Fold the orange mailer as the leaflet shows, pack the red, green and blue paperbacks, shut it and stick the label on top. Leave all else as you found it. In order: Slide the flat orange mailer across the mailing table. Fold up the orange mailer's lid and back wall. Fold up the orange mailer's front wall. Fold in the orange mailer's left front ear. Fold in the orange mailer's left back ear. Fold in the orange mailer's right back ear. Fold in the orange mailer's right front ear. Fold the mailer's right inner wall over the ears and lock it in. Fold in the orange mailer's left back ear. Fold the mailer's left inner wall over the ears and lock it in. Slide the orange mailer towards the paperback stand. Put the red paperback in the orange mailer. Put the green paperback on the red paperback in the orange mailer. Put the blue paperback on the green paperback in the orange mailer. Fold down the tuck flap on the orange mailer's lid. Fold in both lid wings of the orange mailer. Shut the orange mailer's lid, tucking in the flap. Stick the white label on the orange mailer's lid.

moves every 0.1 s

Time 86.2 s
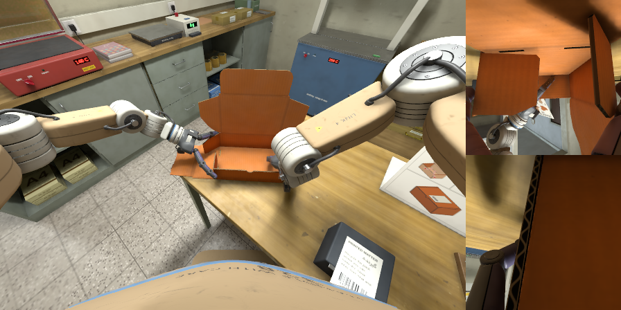C551 R543619342511572568401507510007t500488645i500511644e570530306 L489612341585553492510500600126t500594632i500407634e401552300 E500552

R503510499
R503510500t500502500i500501500
Lt500499501
hold
hold
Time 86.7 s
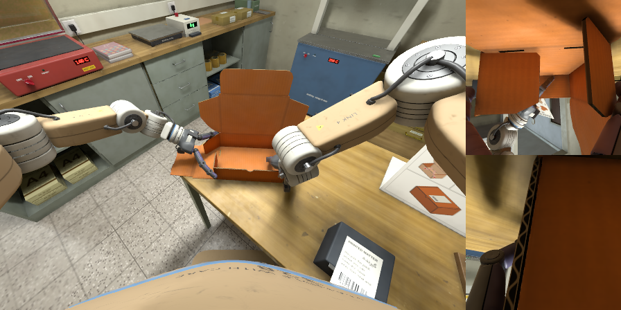C551 R543620341511574567401507509008t500487646i500512645e570530306 L489612341585553492510500600126t500593634i500407634e401552300 E500552

hold
L502499499
L503499500
L503499500
Lt500501500
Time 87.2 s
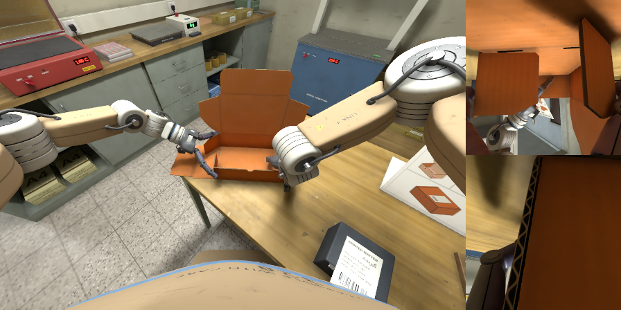C551 R543620341511574567401506509008t500487646i500512645e570530306 L490612341585553492510500600126t500593634i500407634e402553300 E500552

Rt500502499
Lt500500499
hold
hold
hold
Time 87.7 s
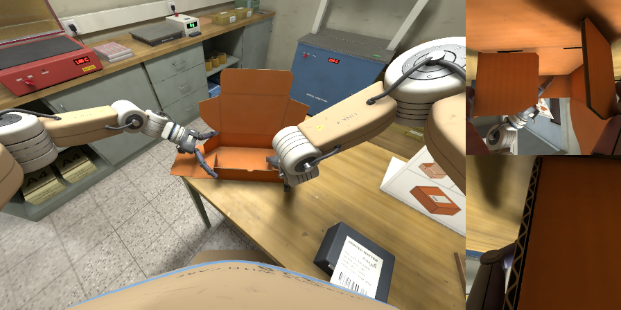C551 R543620341511574567401506509008t500487646i500512645e570530306 L490612341585553492510500600126t500593633i500407634e402553300 E500552

hold
hold
Lt500501500
hold
hold
Lt500499501
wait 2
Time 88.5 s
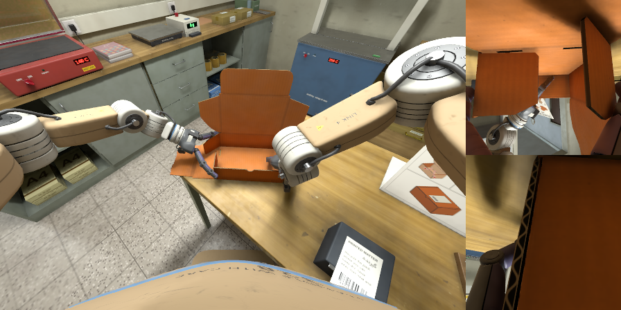C551 R543620341511573567401506509008t500487646i500512645e570530306 L490612341585553492510500600126t500594633i500407634e402553300 E500552

hold
hold
hold
Rt500503499i500499500
R503507500t500510496i500490496 L491498499
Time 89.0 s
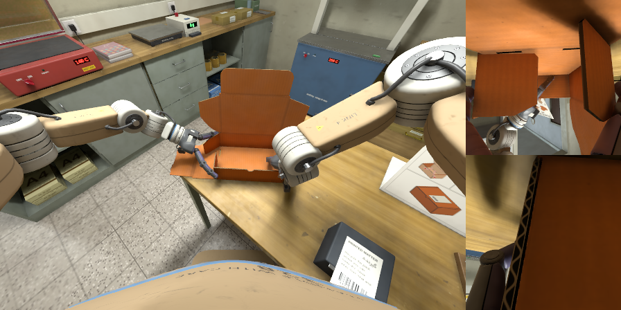C551 R543620341511573567401506509008t500487646i500512645e570530306 L489612341585553492510500600126t500593634i500407634e402553300 E500552

R503506500t500520490i500475487 L470495501
R503505500t500529482i500463474 L463494502500499500500i500511507
Rt500530481i500462473 L475496501500497501500i500512508
R503505500t500530481i500462473 L490498500500496501500i500512508
L496499500500495501500i500511507
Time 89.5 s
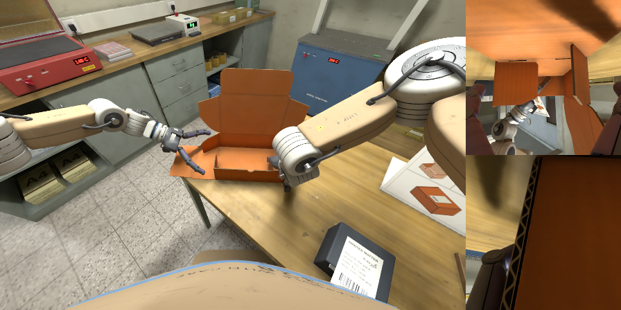C551 R543620341511573567401506509002t500490645i500509644e571530306 L476611342584553496505500600126t500593634i500418642e393550296 E500552

L496500500500495500500i500510506
L495500500500495500500i500511504
L494499500500495501500i500511502
L495499500500495501500i500512501
L495499500500495500500i500512500
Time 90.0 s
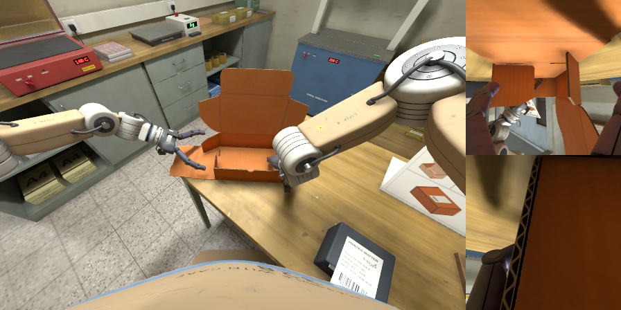C551 R543620341511573567401506509002t500490645i500509644e570530306 L473611343584554504495500600126t500593634i500435647e388551293 E500552

L495500501500495500500i500511500
L495500500500495501500i500511500
L495499500500495501500i500511500
L495499501500495500500i500511500
L496499501500495500500i500511500
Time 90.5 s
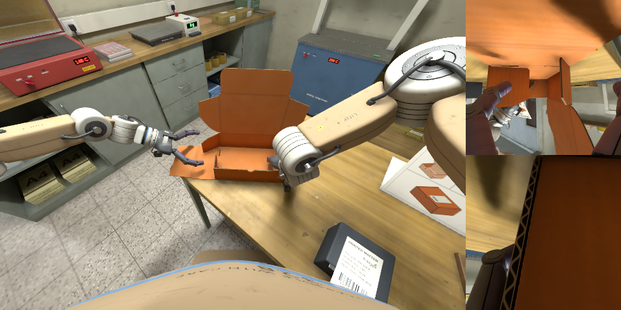C551 R543620341511573567401506509002t500490645i500509644e571530306 L470612344583554512486500599125t500593634i500452647e384552290 E500552

L495500501500495501500i500511500
L495500502500495501500i500512500
L496499502500495500500i500512500
L495499504500495500500t500477512i500505499
L496499505500495501500t500461515i500519496
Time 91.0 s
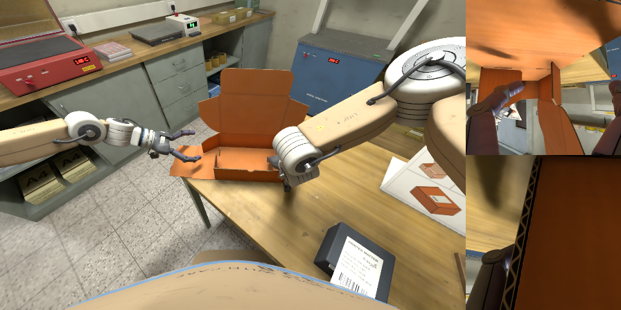C551 R543620341511573567401506509002t500490645i500509644e571530306 L467612347581555520476500597100t500582640i500466646e382553287 E500552

L496499506500495501500t500472510i500503500
L497499508500496500500t500482502
L498499511500496500500t500492499
L500499512t500490499
L502499513500498501500t500487500
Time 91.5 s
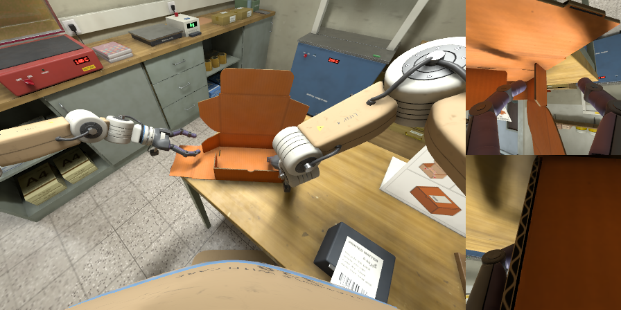C551 R543620341511573567401506509002t500490645i500509644e571530306 L465612353579556525470500595066t500552646i500469647e383553288 E500552

L502499513t500485500
L503498513t500487500
L503498514t500489500
L503498514t500493499i500512498
L503498510t500481495i500531489
